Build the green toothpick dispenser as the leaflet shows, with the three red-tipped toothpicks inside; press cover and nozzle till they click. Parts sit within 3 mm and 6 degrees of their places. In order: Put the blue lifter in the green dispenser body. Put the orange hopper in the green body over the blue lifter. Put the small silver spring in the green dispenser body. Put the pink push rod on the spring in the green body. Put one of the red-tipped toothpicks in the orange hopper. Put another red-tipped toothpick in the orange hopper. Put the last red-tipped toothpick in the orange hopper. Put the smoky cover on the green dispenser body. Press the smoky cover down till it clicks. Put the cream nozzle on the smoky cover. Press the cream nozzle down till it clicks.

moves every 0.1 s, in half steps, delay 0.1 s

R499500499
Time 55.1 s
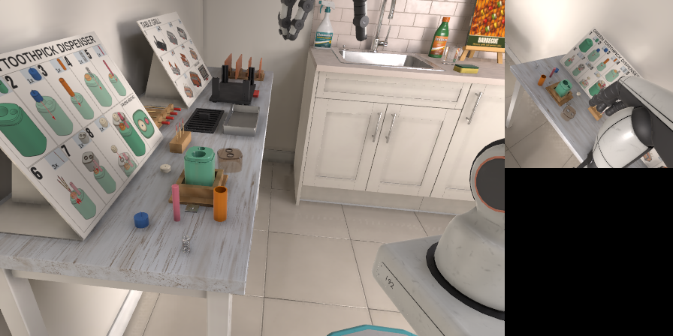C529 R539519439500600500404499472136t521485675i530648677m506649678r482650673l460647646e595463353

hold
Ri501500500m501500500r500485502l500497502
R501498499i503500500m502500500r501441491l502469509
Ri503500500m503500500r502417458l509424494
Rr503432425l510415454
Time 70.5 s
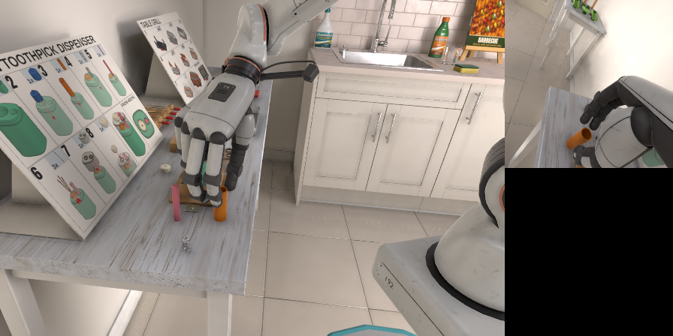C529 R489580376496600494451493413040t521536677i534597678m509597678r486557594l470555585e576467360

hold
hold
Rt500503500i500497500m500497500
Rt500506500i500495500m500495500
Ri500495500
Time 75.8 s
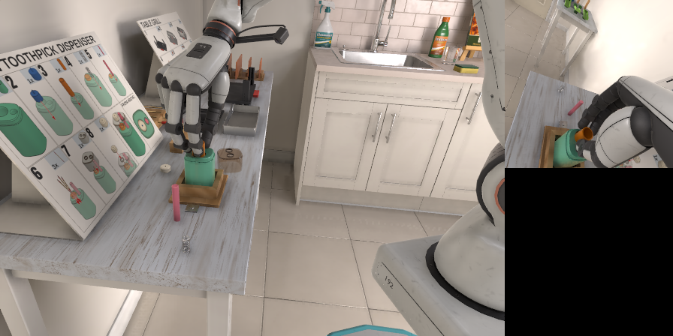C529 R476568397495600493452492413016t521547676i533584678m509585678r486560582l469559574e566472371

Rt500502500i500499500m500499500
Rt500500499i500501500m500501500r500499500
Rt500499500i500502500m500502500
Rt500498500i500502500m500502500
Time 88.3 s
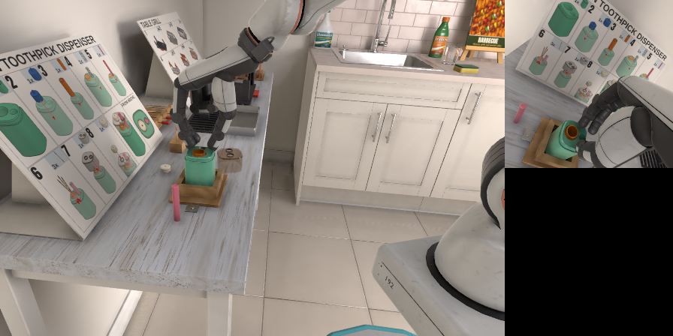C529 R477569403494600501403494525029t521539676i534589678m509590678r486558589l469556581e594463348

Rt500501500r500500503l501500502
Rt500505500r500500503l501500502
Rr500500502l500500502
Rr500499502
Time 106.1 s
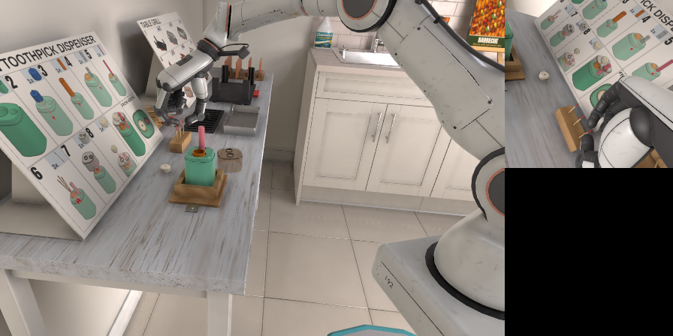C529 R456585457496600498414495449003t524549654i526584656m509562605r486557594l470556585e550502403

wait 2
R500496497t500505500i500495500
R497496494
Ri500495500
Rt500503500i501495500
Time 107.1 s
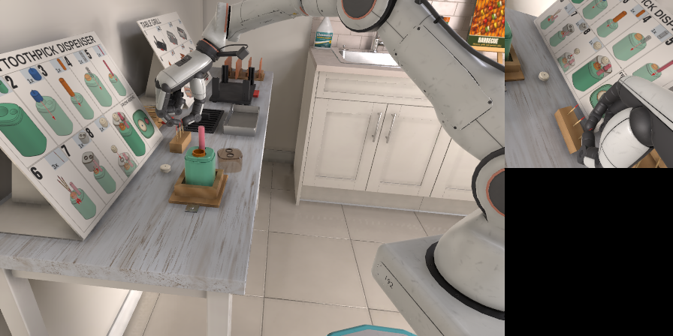C529 R456585457496600498414495449000t524555655i527576657m509561605r486557594l470556585e550502402

Rt500500499m500500498r500501498l501500498
Ri500499499
Rr500500498
Rt500501500r500500499l500500499
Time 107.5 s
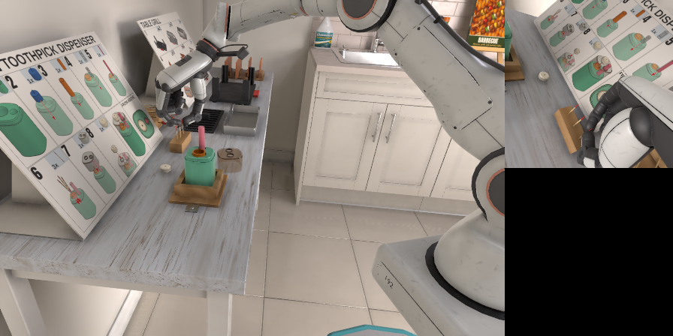C529 R456585457496600498414495449000t524554654i527576657m509562604r486557592l470556583e550502402

Rm500500499
R501490499
R501482499
R501478499
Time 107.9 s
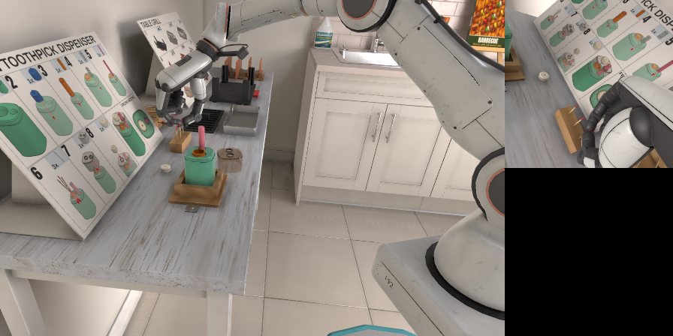C529 R456584457496600498414495449000t524554654i527576657m509562603r486557592l470556583e550502402

R501478499
R501476499
R500474497
R503464497
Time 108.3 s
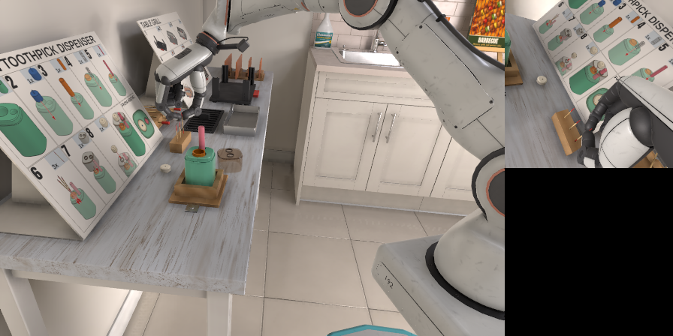C529 R455579457496600498414495449000t524555654i527576656m509562603r486557592l470556583e550501402

R509448498501502499500
R520430490501506499500
R529422476500510500500
R534428448499514501500
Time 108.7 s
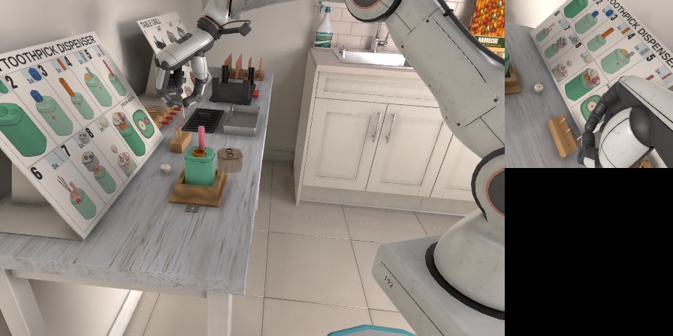C529 R458568455496600498413496451000t524555654i527576657m509562603r486557592l470556583e555492397

R529444422499516501500
R523454406499518501500
R520458400497518503500
R519462396497518503500
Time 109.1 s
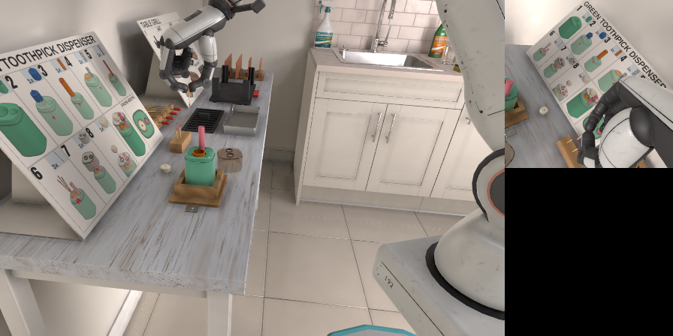C529 R464556439494600498407494463000t524555654i527576657m509562603r486557592l470556583e567475379

R519464396497518503500
R520466395497518503500
R522468396497516503500
R524478399497516503500
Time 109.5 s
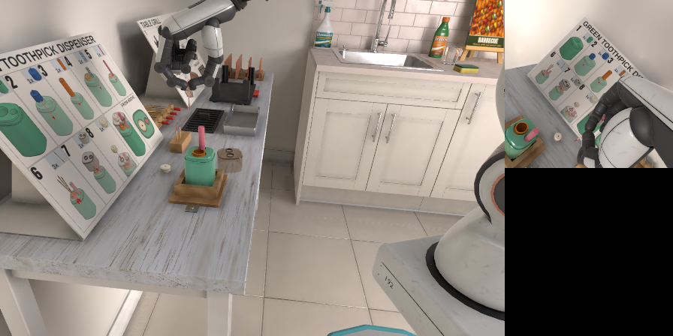C529 R468548416491600497403491477000t524555654i527576657m509562603r486557592l470556583e582466360

R527494408497516503500
R530522432499514501500
R529546460500510500500
R518554484
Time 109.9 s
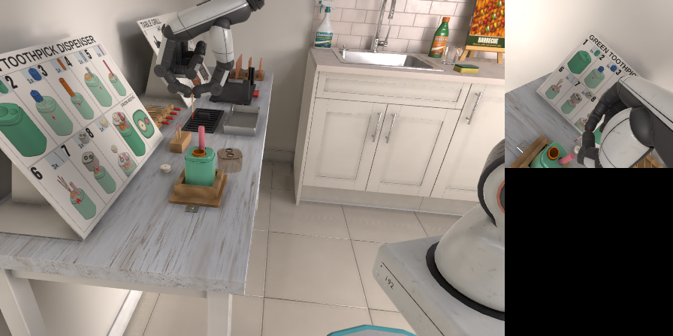C529 R474550399489599498401489489000t524555654i527576657m509562603r486557592l470556583e594463349

R507548496
R503530500500500500500
hold
hold
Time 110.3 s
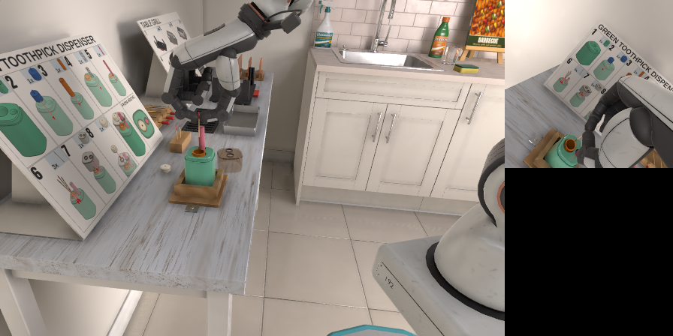C529 R476559398489599498401489490000t524555654i527576657m509562603r486557592l470556583e593463349

hold
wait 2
R500500500
R499500501
hold
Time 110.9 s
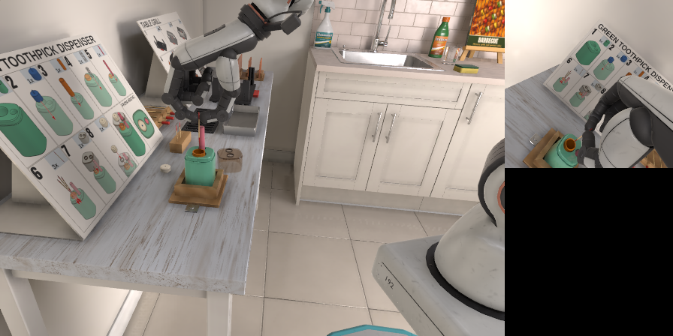C529 R475558398489599498401489490000t524555654i527576657m509562603r486557592l470556583e593463349

hold
hold
R501506499
R501512499499500501500
R501516499
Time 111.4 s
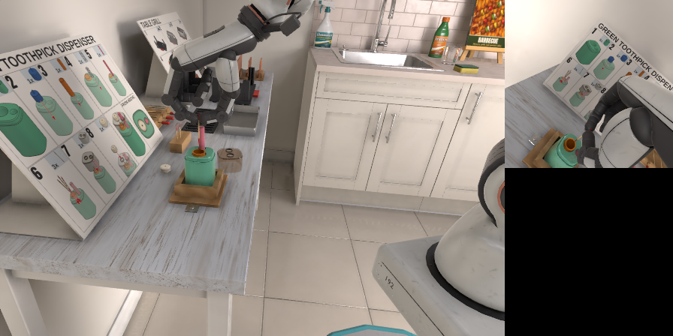C529 R475560398489599497401489490000t524555654i527576657m509562603r486557592l470556583e592463350

R500518500
R501524501
R501530504
R501530504
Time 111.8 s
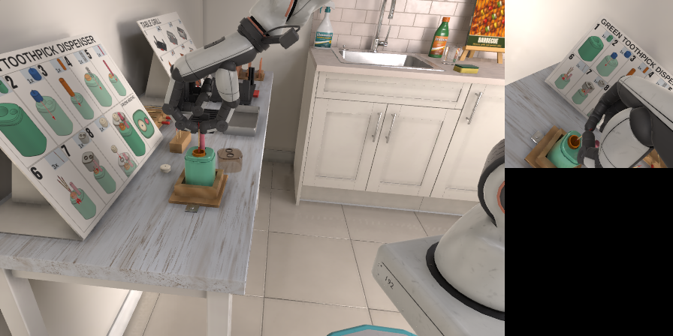C529 R475565399489599497401489490000t524555654i527576657m509562603r486557592l470556583e590464351

R501528501
R501516501
hold
hold
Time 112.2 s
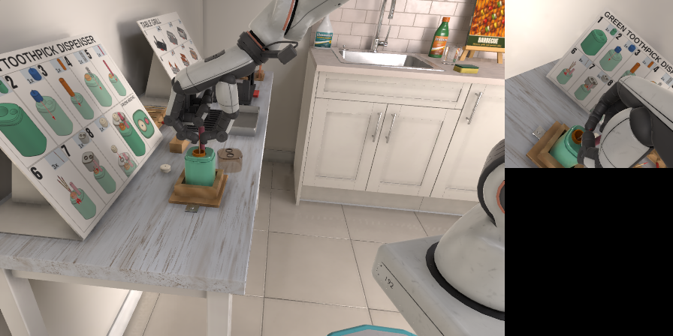C529 R475569399489599497401488490000t524555654i527576656m509562603r486557592l470556583e589464353

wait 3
Rt500499500i500501500
Rt500498500i500502500
Rt500497500i500503500
Rt500497500i499504500
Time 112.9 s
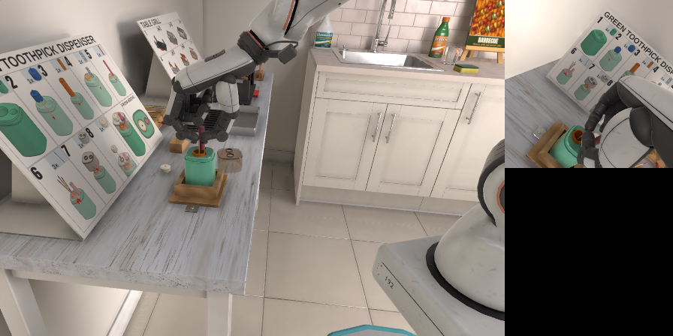C529 R475569399489599497401488490000t524553654i527577656m509562603r486557592l470556583e589464353

Rt500495500i499507500m500500501r500500501l500500501
Rt500497500i499506500m500500502r500500502
Rl500500502
Rm499500502
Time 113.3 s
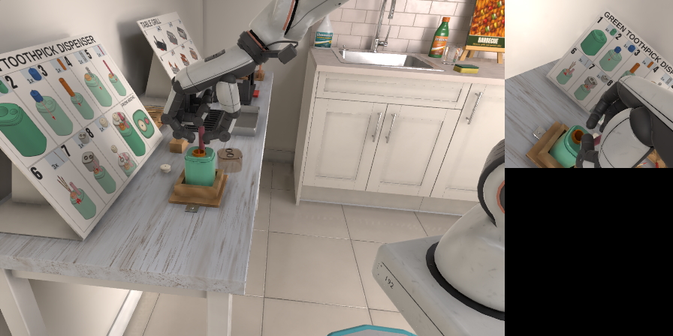C529 R475569399489599497401488490003t524549654i526585656m509562605r486557593l469556584e589464353

hold
hold
R501496499
R501484499
R500468500
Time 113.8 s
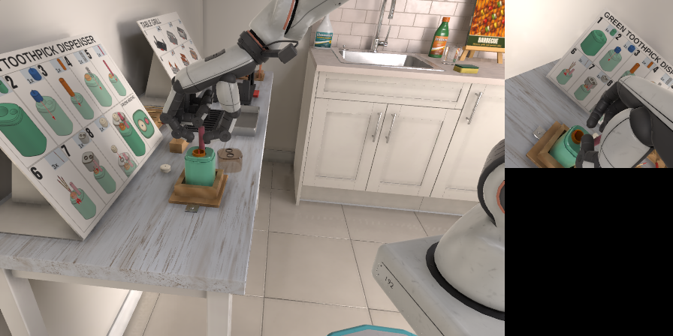C529 R475568399489599497401488490003t524549654i526585657m509561606r486557594l469556585e589464352

R498452504
R495446513501498499500
R489450535501492499500
R479464557500486497500
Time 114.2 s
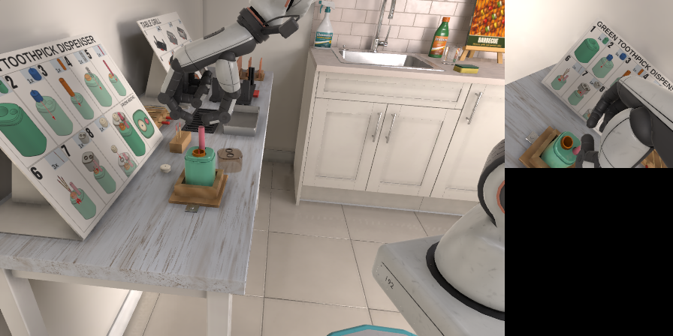C529 R474556404489599498402489486003t524549654i526585657m509561606r486557594l469556585e590464352

R471486578499482496500
R465502589500478497500
R463512596500478497500
R463514596500478497500
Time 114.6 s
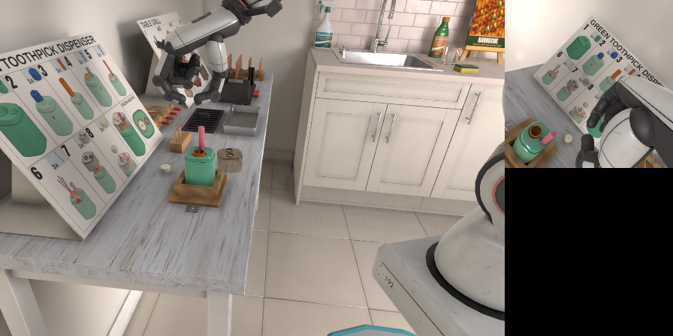C529 R467556421492600497404492472003t524549654i526585657m509561606r486557594l469556585e574469368

R466516593501478499500
R466518593503480497500
R466524590503480497500
R468532583504480499500
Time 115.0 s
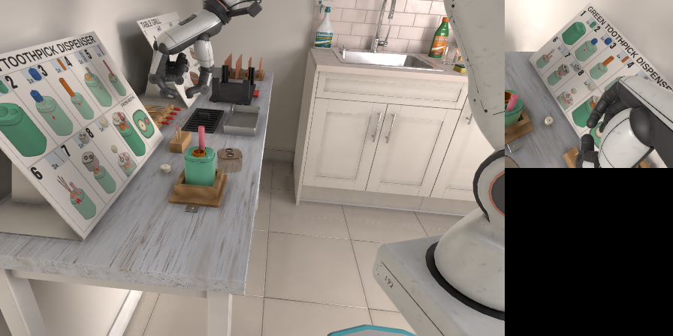C529 R459561441496600496410495456003t524549654i526585657m509561606r486557594l469556585e559483388

R476546563503486500500
R482554543503492500500
R492552524501496501500
R498540507
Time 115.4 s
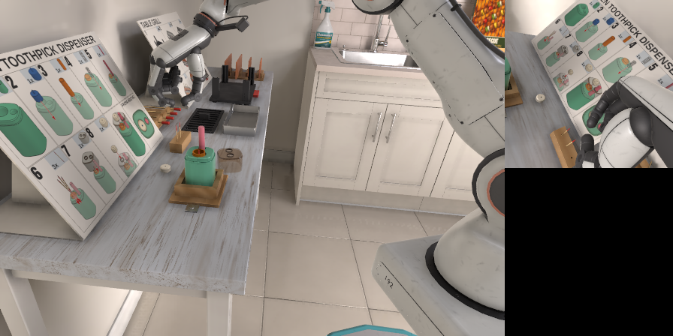C529 R455572452497600496414496449003t524549654i526585657m509561606r486557594l469556585e551497398

R501520499
hold
hold
hold
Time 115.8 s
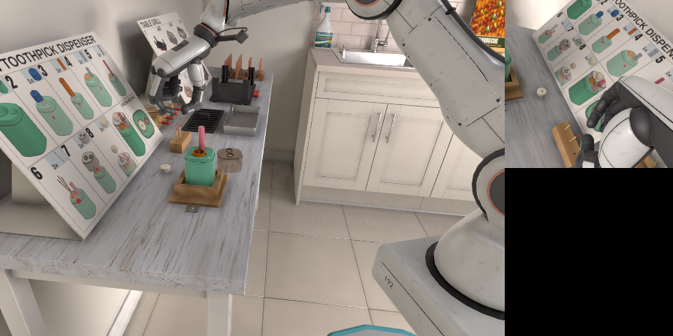C529 R455575452496600497414495449003t524549654i526585657m509561606r486557594l469556585e551497398

hold
hold
R503498497
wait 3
R503512494
